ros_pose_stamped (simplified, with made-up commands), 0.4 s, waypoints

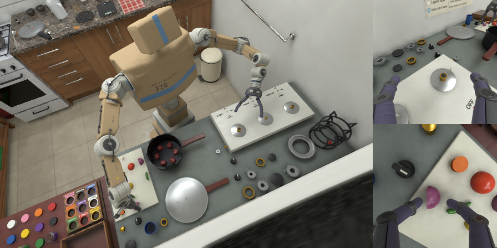R 444 -559 840, 1 -3 -100, -94 -35 0, 44, tips 0 -31 146, 0 30 147. L 473 271 985, 49 -69 -53, -82 -58 0, 126, tips 0 75 146, 0 -74 147. Base. Camera 757 -307 1970, -41 22 -88, 61 79 -8
right_pose: {position: {x: 0.4436, y: -0.5586, z: 0.8398}, orientation: {x: 0.820, y: -0.572, z: 0.014, w: 0.010}}
right_gripper: {position: 0.0437}
right_thumb: {thumb_x: 0.0000, thumb_y: -0.0307, thumb_z: 0.1456}
right_index: {index_x: 0.0000, index_y: 0.0296, index_z: 0.1466}
left_pose: {position: {x: 0.4728, y: 0.2708, z: 0.9848}, orientation: {x: 0.777, y: -0.403, z: 0.429, w: 0.224}}
left_gripper: {position: 0.1261}
left_thumb: {thumb_x: 0.0000, thumb_y: 0.0745, thumb_z: 0.1460}
left_index: {index_x: 0.0000, index_y: -0.0740, index_z: 0.1466}
base: {forward: 0.0000, left: 0.0000, turn_left: 0.000}

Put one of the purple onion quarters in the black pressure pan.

right_pose: {position: {x: 0.4436, y: -0.5586, z: 0.8271}, orientation: {x: 0.820, y: -0.571, z: 0.015, w: 0.009}}
right_gripper: {position: 0.0443}
right_thumb: {thumb_x: 0.0000, thumb_y: -0.0309, thumb_z: 0.1456}
right_index: {index_x: 0.0000, index_y: 0.0304, index_z: 0.1463}
left_pose: {position: {x: 0.4727, y: 0.2709, z: 0.9848}, orientation: {x: 0.777, y: -0.402, z: 0.429, w: 0.225}}
left_index: {index_x: 0.0000, index_y: -0.0741, index_z: 0.1465}
